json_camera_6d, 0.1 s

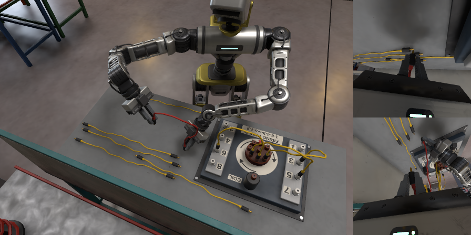R -94 7 887, 52 74 43, 59 -67 45, 15. L 46 137 1089, -46 76 46, 55 65 -53, 15. Base. Camera 1033, -5 -59 -80
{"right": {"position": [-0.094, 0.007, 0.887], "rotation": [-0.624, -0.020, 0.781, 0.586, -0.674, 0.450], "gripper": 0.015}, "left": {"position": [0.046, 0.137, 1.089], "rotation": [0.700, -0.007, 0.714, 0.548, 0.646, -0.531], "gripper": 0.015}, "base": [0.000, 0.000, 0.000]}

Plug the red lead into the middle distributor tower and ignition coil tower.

{"right": {"position": [-0.051, 0.055, 0.881], "rotation": [-0.603, 0.070, 0.795, 0.542, -0.694, 0.473], "gripper": 0.000}, "left": {"position": [0.064, 0.118, 1.069], "rotation": [0.674, -0.052, 0.737, 0.605, 0.611, -0.511], "gripper": 0.000}, "base": [0.000, 0.000, 0.000]}
